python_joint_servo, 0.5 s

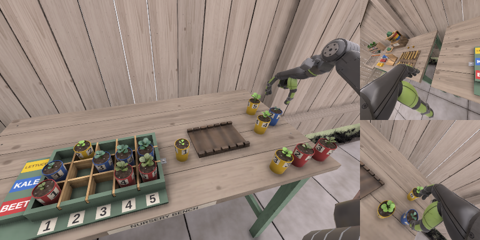R joints 105 84 -87 62 99 -72 -24, 453 -638 963, 2 2 -100, 100 3 2, 68, tips 15 5 124, 24 88 126, 6 88 125, -10 40 66, -22 39 60. L joints 126 92 -87 121 75 -105 55, 350 459 1039, 1 -1 -100, -82 -58 0, 96, tips 15 12 123, 21 -106 124, 4 -106 125, -13 -107 122, -28 -104 102. Torso joints 304. Base. Head -25 38. Camera 99 -37 1286, 72 -33 -61, -42 -91 0
right.servo_j([1.830, 1.458, -1.522, 1.082, 1.730, -1.253, -0.421])
right.gripper.move(0.068)
right.move_thumb(0.015, 0.005, 0.124)
right.move_index(0.024, 0.088, 0.126)
right.move_middle(0.006, 0.088, 0.125)
right.move_ring(-0.010, 0.040, 0.066)
right.move_little(-0.022, 0.039, 0.060)
left.servo_j([2.196, 1.608, -1.522, 2.110, 1.314, -1.830, 0.967])
left.gripper.move(0.096)
left.move_thumb(0.015, 0.012, 0.123)
left.move_index(0.021, -0.106, 0.124)
left.move_middle(0.004, -0.106, 0.125)
left.move_ring(-0.013, -0.107, 0.122)
left.move_little(-0.028, -0.104, 0.102)
torso.move(0.304)
base.move(0.000, 0.000, 0.000)
head.move(-0.432, 0.659)

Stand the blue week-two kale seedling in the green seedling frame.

right.servo_j([1.801, 1.435, -1.524, 0.970, 1.759, -1.232, -0.511])
right.move_index(0.024, 0.088, 0.125)
right.move_ring(-0.010, 0.040, 0.067)
right.move_little(-0.020, 0.039, 0.060)
left.servo_j([2.197, 1.607, -1.524, 2.110, 1.314, -1.831, 0.967])
